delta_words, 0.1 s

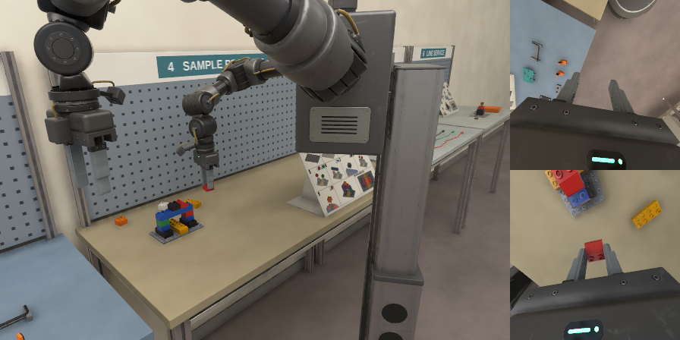R -181 439 1145, 1 100 0, -54 1 84, 31. L -275 195 526, 0 100 0, 83 0 -56, 54. Base. Camera 575, -1 32 95, 100 3 0

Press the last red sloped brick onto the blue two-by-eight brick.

R left 49 up 9 near 44 ccw 6 tipleft 1 close 30 L right 0 tipaway 0 B500500500
